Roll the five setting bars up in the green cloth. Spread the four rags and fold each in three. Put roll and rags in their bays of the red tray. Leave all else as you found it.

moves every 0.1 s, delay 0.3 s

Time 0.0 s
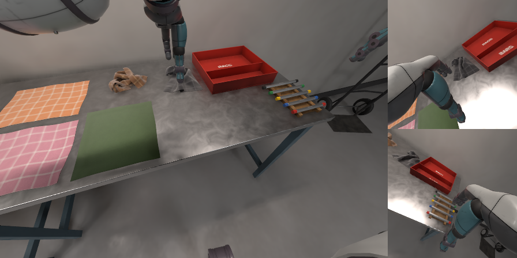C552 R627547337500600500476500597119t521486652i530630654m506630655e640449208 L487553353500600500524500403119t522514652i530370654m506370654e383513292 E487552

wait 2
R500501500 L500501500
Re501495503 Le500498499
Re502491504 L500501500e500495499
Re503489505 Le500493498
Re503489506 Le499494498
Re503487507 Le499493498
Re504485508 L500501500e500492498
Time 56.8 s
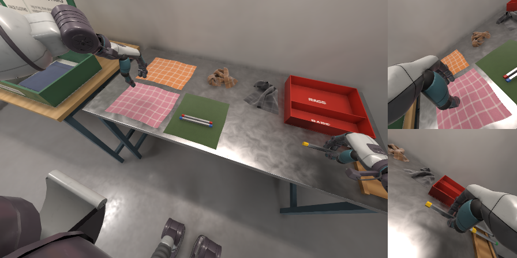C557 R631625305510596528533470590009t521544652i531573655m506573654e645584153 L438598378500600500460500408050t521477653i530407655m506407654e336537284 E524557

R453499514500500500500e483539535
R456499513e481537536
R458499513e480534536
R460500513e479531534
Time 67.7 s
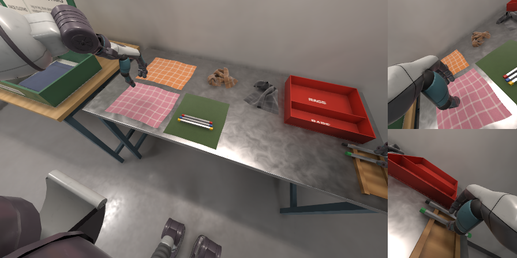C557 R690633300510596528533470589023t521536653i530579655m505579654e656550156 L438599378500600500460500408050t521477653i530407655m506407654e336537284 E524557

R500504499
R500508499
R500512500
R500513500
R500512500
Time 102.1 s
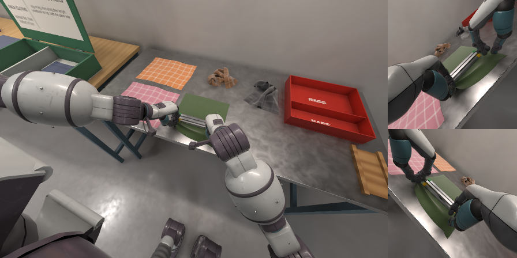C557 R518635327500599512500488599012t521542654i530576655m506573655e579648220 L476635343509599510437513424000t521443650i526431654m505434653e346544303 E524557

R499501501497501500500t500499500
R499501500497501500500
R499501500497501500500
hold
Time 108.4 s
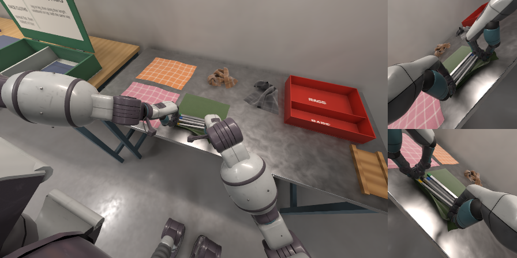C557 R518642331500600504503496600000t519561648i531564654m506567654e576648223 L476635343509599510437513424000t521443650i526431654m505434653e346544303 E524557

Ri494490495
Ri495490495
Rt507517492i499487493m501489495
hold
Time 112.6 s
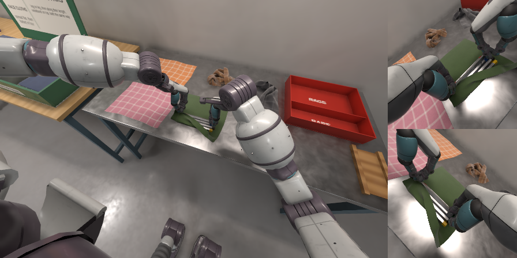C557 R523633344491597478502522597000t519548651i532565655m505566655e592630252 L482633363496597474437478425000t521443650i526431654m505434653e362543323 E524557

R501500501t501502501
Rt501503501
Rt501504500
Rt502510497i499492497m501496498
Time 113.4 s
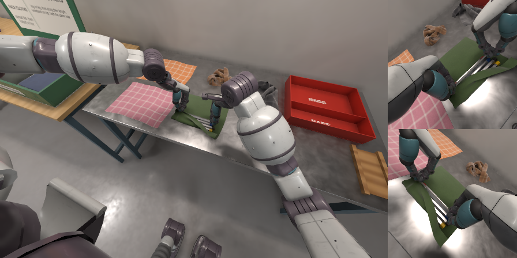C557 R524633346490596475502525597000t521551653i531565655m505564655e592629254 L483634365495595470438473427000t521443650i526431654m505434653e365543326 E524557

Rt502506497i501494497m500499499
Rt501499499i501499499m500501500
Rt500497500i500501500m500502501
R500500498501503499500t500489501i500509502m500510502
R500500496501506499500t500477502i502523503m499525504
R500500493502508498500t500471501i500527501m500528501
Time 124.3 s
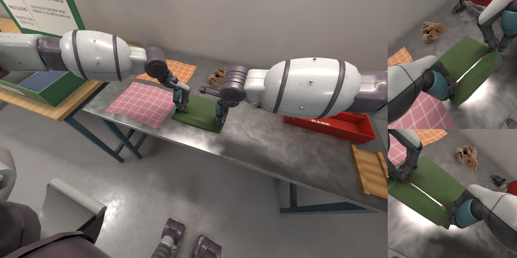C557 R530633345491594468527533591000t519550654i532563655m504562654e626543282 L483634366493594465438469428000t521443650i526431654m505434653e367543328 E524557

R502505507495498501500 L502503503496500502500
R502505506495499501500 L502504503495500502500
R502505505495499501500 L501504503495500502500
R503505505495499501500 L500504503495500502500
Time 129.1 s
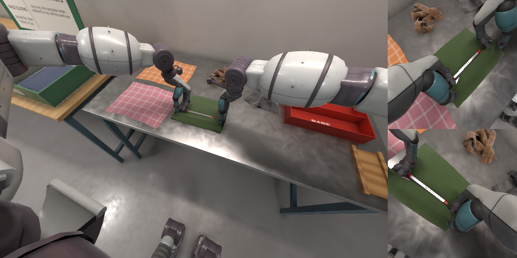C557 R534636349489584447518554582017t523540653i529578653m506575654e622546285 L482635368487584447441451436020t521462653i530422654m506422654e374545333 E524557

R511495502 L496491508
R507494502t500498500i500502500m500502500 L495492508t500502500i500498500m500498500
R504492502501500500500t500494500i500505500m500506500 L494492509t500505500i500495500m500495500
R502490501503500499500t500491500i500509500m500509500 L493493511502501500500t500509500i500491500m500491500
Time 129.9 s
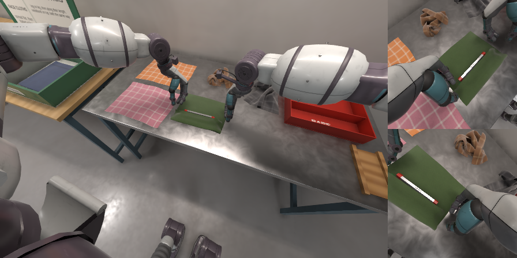C557 R542631352489585449518553583030t521533653i529583654m506584654e627543281 L479629374487584448441451436029t521467653i530417654m506417654e372542332 E524557

R499490500509502498500t500488500i500511500m500511500 L489492516509504498500t500505500m500495500
R498493500508502498500t500488500i500511500m500511500 L487492516509504498500
R496496500507502498500t500488500i500511500m500511500 L488491516510504498500
R495498500506501498500t500490500i500510500m500510500 L488492516510504498500
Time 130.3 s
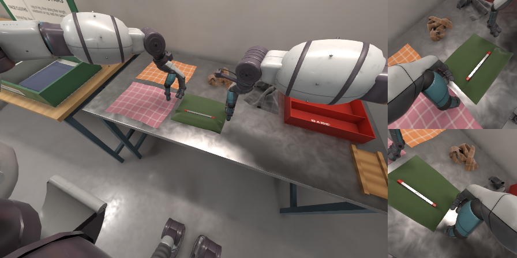C557 R541626352490590458521543588054t521521653i530595654m506596654e629538279 L475626380486588455438457435053t521479653i530405654m506405654e369541330 E524557

R492500500506501498500 L488493515510504498500
R489500501506501499500 L489494515510504498500
R486501500506501499500 L489495514509504498500
R485501501506501498500e491499509 L491495512508504498500
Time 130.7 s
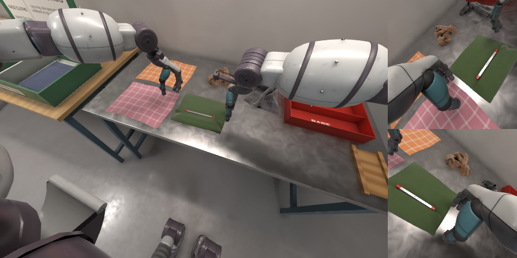C557 R540624352492595470525531592085t521505653i530611655m505611655e630537278 L469622388487595470432469433060t521482653i530402654m506402654e365540326 E524557

R483501501506501498500 L492495510507503498500
R481500502505501498500 L493496508506502498500
R479501501505501498500 L495498506504502499500
R478501502505501498500 L497498504503501500500
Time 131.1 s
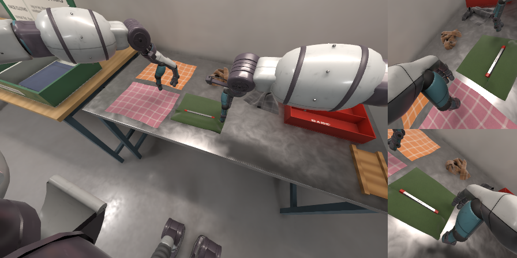C557 R535624353493597479527522594091t521502653i530614654m505614654e628537280 L465620394488598483428480434060t521482653i530402654m506402654e361540322 E524557

R478501502505501499500e484501514
R478500502505500499500 L499500501501500500500
R478500501505500498500
R478501501505501498500
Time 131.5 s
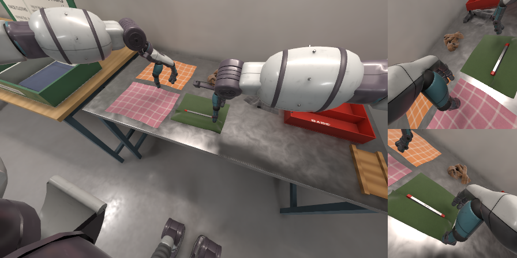C557 R527624354496599486529515595091t521502653i530614654m505614654e622538286 L463619397489599490426485435060t521482653i530402654m506402654e359540320 E524557

R479501502505501499500
R480501502504501499500e484501512
R481501502503500499500
R483500502503500499500
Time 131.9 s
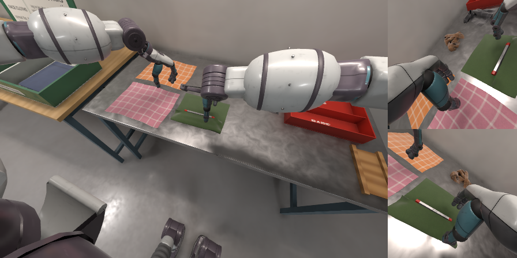C557 R519624355498600492530508595091t521502653i530614654m505614654e615539291 L463619398489599491426486435060t521482653i530402654m506402654e358540320 E524557

R485501501503500499500
R487501501503501499500
R490501500
R492500500501500500500
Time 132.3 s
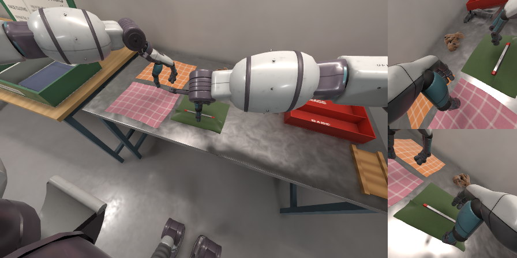C557 R510625356499600498531502595091t521502653i530614654m505614654e608540296 L463619398489599491426486435060t521482653i530402654m506402654e358540320 E524557

R496500500501500500500
hold
hold
hold
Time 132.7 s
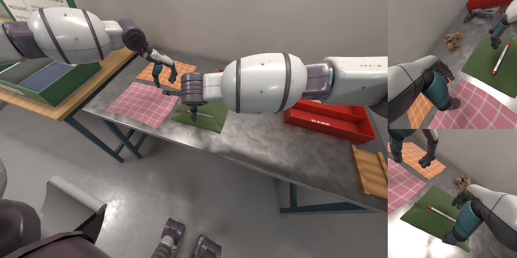C557 R505625356500600501531499595091t521502653i530614654m505614654e605541298 L463619398489599491426486435060t521482653i530402654m506402654e359540320 E524557

L505502500500499499500t500495500i500503500m500504500
L511505499501498498500t500493500i500505500m500505500e505498505
L516508499502497498500m500505500
L519508500503495498500i500504500m500504500
L523511499503494497500t500498500i500501500m500501500
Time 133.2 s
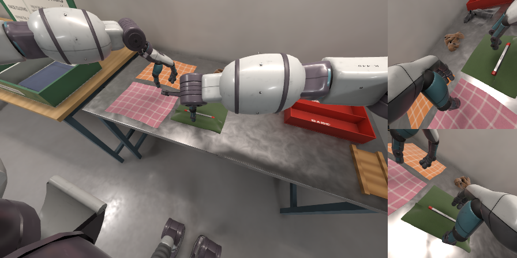C557 R505625356500600501532498595091t521502653i530614654m505614654e604542299 L463619398489599491426486435060t521482653i530402654m506402654e359540320 E524557

L525511499504494497500t501490498i500506499m500503499
L526512499504494497500t500499500i500502500m500501500
L527513499504494497500t500496500i500503500m500503500
L526514499504494496500t500505501i500498501m500500501
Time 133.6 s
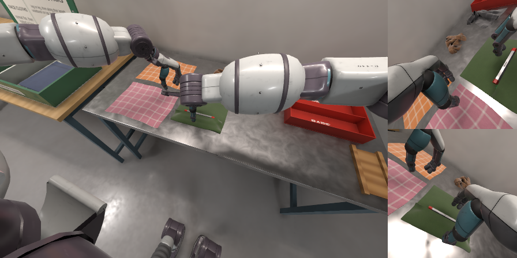C557 R505625356500600501532498595091t521502653i530614654m505614654e604542299 L471623398494600493430491429047t521475653i530408654m506408654e362541323 E524557

L525514498504495497500
R500502500 L522513498503496497500m500499500e513508510
R500505500 L520513499503496498500t500502500e513507510
R500509500e499502501 L515512500502497498500e510507507
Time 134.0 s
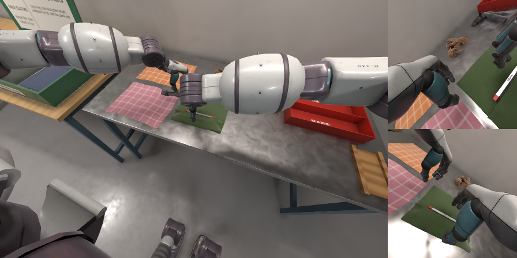C557 R505625356500600501532498595091t521502653i530614654m505614654e604542299 L481627398498600498435497424041t522471653i530411654m506410654e367544328 E524557

R500512500 L512512499502498499500e509508506
R500515500 L508511499501499499500e506506504
R500517500 L506511499
R500518500501499500500 L504511500
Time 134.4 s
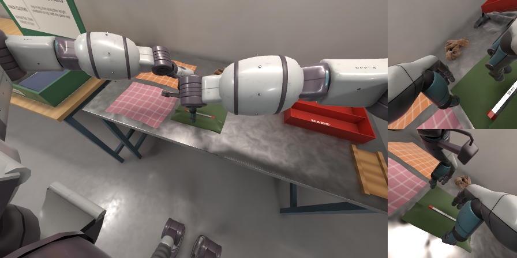C557 R505627356500600501532499595091t521502653i530614654m505614654e604542299 L491633397501600502441502420045t522475653i530409655m506409654e372547332 E524557

R500518500 L504510499
R500518500e498510500 L503511499
R500514501e497506501 L502509500
R500511500 L501507500
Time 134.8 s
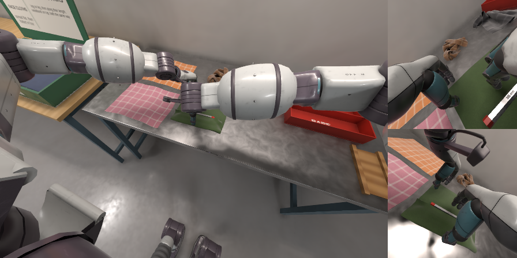C557 R505633356501600502531498595091t521502653i530614654m505614654e603546299 L494638397502600503441503419046t522475653i530409655m506409654e375550333 E524557

R500509499 L501505500
R500505500 L501505500
hold
hold
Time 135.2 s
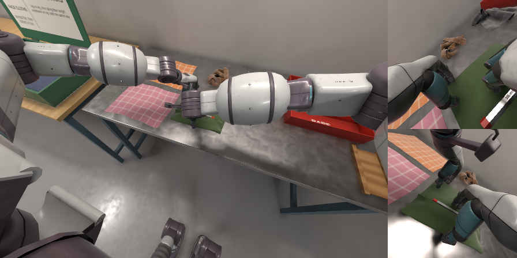C557 R505639356501600502531498595091t521502653i530614654m505614654e602550299 L495641397502600503441503419046t522475653i530409655m506409654e376551334 E524557

hold
Lt501499501
Rt500502500i500498500m500498500
hold
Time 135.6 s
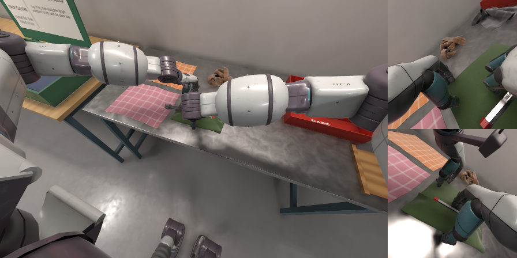C557 R505641356501600502531498595091t521502653i530614654m505614654e602551299 L495641397502600502441503419046t521475653i530409655m506409654e376551335 E524557

Rt500503500 Lt502499500
R500501500i500499500
Rt500507501i500495501m500498500
R500500500t500502500i500498500
R500500500m501500500 L500505500
Rt501510500i500494500m500497500 Lt502499500
Rt500501500i500499500m500499500 Lt503499500
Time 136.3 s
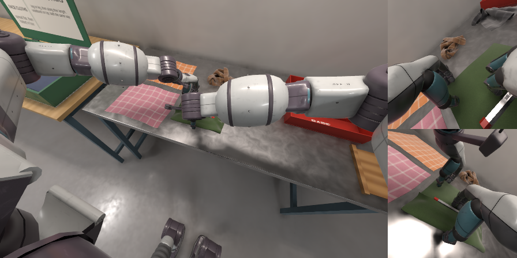C557 R505641356501600502531498595087t521505653i530612654m505612655e602551299 L495641397502600502441503419046t521475653i530409655m506409654e376551335 E524557

Rt500504500i500497500m500498500
Rt500499500i500501500m500499500
R500501500
R500500499t500505500i500496500m500498500
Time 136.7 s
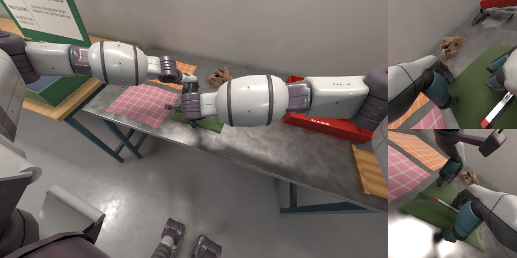C557 R505641356501600502531498595077t522511653i530607655m506609655e602551299 L495641397502600502441503419046t521475653i530409655m506409654e376551335 E524557

R500500498
R499501498t500505500
R499501498t500505500i500496500m500497500
Ri500496500 Lt503499500
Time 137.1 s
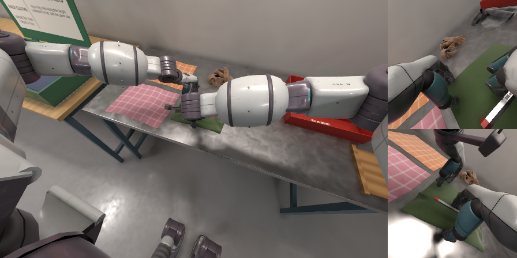C557 R505641356501600502531498595077t522511653i530608655m506609655e602551299 L495641397502600502441503419046t521475653i530409655m506409654e376551335 E524557

R499500499t500504500i500496500m500497500
R499501498t500504500i500496500m500497500
R499501497t500504500i500496500 Lt504498500
Rt500504500i500495500m500497500
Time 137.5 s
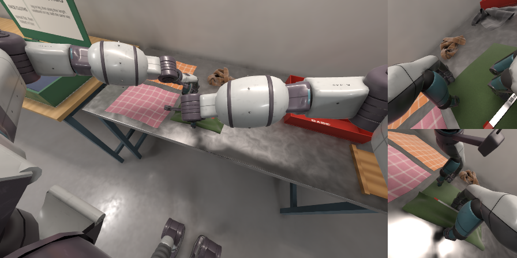C557 R504641355501600502531498595071t522515653i530605655m506607655e602551299 L495641397502600502441503419046t521475653i530409655m506409654e376551335 E524557

R500500498
R500500498t500504500i500495500m500497500 Lt503499501
R499501498t500504500m500497500 Lt502499501
R499501499t500504499i500496499m500497499
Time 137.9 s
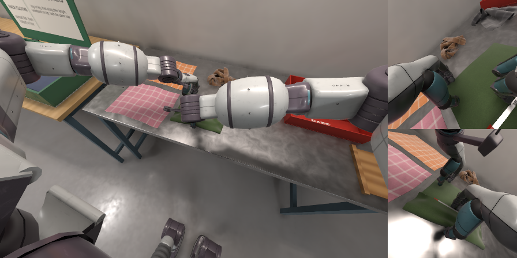C557 R504641354501600503531497595065t522518654i530603655m506604655e602551299 L495641397502600502441503419045t522474653i530409655m506409654e376551335 E524557

Ri500496499
R500501500t500504499i500496500m500497500 Lt502500500
Rt500504500i500496500m500497500
Rt500504500 Lt501500500
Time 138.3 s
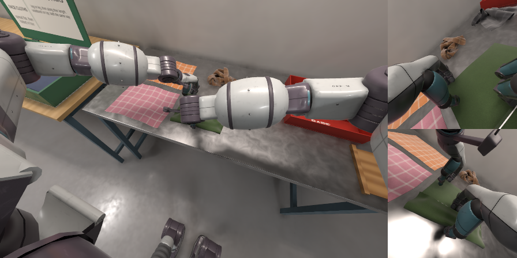C557 R504641353501600502531497595060t522520654i530600655m506601655e602552299 L495641397502600502441503419045t522474654i530409655m506409654e376551335 E524557

Rt500504500i500496500
Ri500496500m500497500 Lt501500500
hold
Rt500505500i500496500 Lt501501500
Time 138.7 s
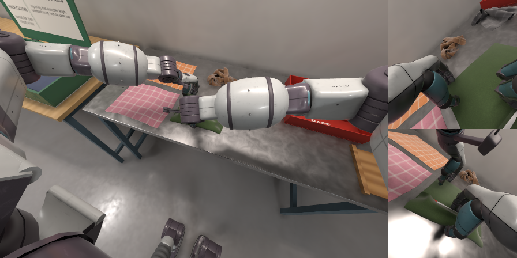C557 R504641353501600502531497595056t522522653i530597654m506599654e602552299 L495641397502600502441503419045t522474653i530409655m506409654e376551335 E524557

Ri500496500
hold
Ri500495499m500497499
Rm500497500
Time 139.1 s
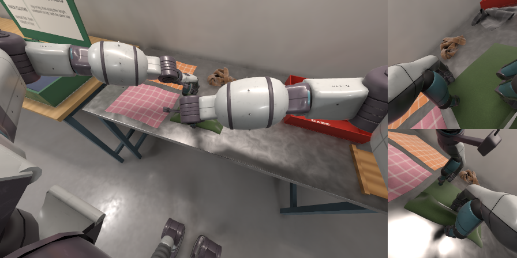C557 R504641353501600503531497595055t522522653i530597654m506598654e602552299 L495641397502600502441503419045t522474653i530409655m506409654e376551335 E524557

Rt500505499
Rt500503499i500497500 Lt500501501
Rt500499500i500500501m500499500
R500502501t500495500i500503501m500502500
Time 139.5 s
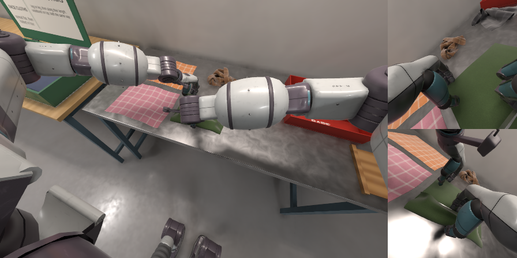C557 R504641353501600503531497595054t522522654i530596654m506597654e602552299 L495641397502600502441503419045t522475653i530409655m506409654e376551335 E524557

R500501502t500494500i500503500
Ri500503500m500502500
hold
Rt500499500
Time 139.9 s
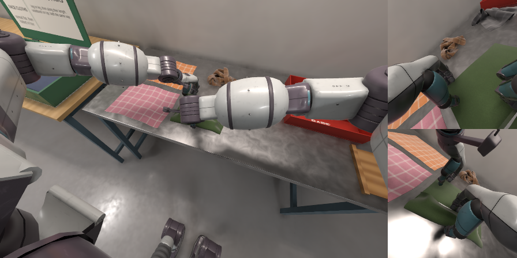C557 R504641353501600503531497595055t522521653i530596655m506597655e602552299 L495641397502600502441503419045t522474654i530409655m506409654e376551335 E524557

Rt500499500i500501500m500502500 Lt500501500
Rt500498500i500503500m500503500
R501501501t500498500i500502500
hold
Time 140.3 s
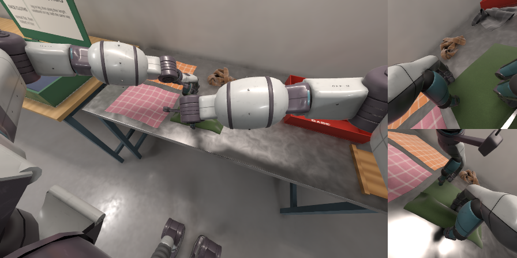C557 R504641353501600502531498595063t522516653i530600655m506599655e602552299 L495641397502600502441503419045t521474654i530409655m506409654e376551335 E524557

Rt500498500i500501500m500501500
R500500501t500496500i500503500m500503500 Lt500502500
R500499502
R500496502e499493501
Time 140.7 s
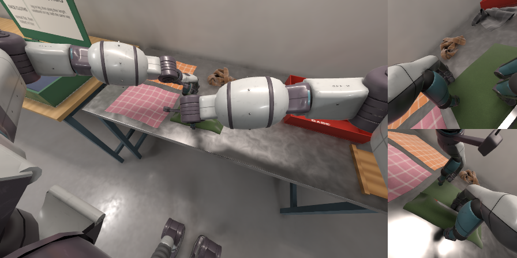C557 R504641353501600502531498595067t521515653i530602655m506602655e602552299 L495641397502600502441503419045t521474653i530409655m506409654e376551335 E524557

R500492502t500499500
R500485502
R501482501
R501480502
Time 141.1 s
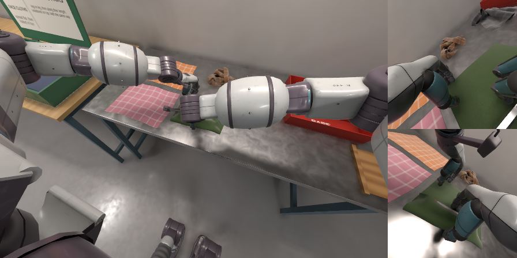C557 R504640353501600502531498595073t521511653i530604655m506605655e602551299 L495641397502600502441503419045t521475653i530409655m506409654e376551335 E524557

R500481502e501486501
R500485502
R501490503t500503500i500499500m500498500
R506495506500499500500t500506500i500495500m500494500
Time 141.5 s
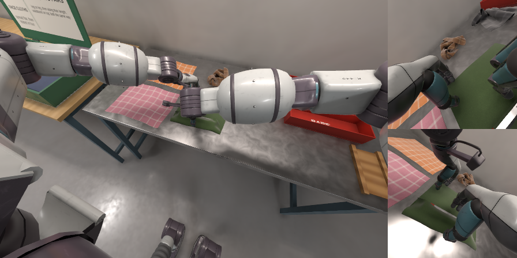C557 R504634354501600502531498595074t521511653i530605655m506605655e603547299 L495641397502600502441503419046t521475653i530409655m506409654e377552335 E524557

R511499509500498500500t500509500i500492500m500491500
R519501511500496500500t500511500i500489500m500489500
R526502514500494500500t500501500i500499500m500499500e520493487
R532502518500493500500t500508499i500495499m500497499e526490483
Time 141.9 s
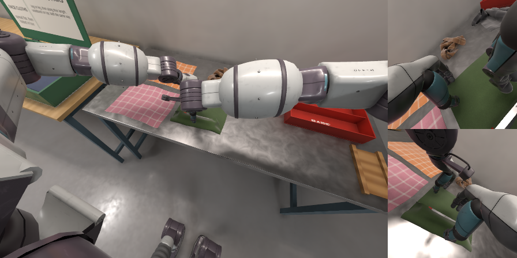C557 R505628355501600502531498595072t521512653i530604655m506604655e605543299 L495641397502600502441503419045t521475653i530409655m506409654e377551335 E524557

R536503520500492500500t500499500i500497500m500498500e526493481
R538503522500492500500t500503500i500495500m500495500e528495479
R537503522501492500500t500502500i500498500m500499500e524495481
R535504522501493501500t501516498i500491498m500496499e522496482
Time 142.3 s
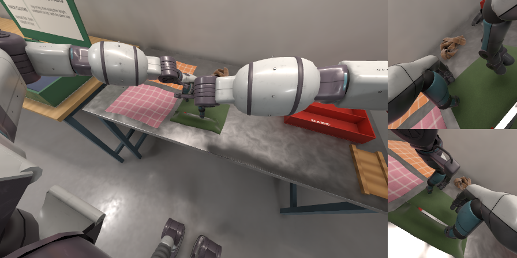C557 R513628360501600503524497597056t521520653i530596655m506596655e612540294 L495641397502600502441503419046t521475653i530409655m506409654e376551335 E524557

R532504521500494501500t500501500i500499500m500499500e517498485
R527505520500496500500t500501500i500499500e511499490
R520506517500497500500t499494501i500504501e505501495
R513510515e502505498
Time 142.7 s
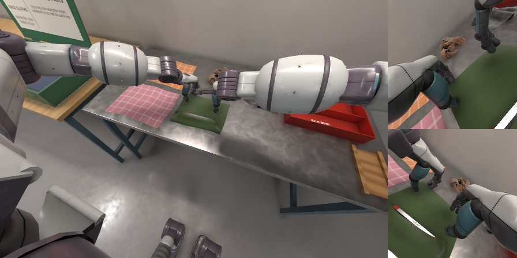C557 R528629369501600503513497599048t521524653i530591655m506592654e622538286 L495641397502600502441503419046t521475653i530409655m506409654e376551335 E524557

R509513514e500508500 Lt501501501
R506515511e498509502
R505513508e499507501
R503508505
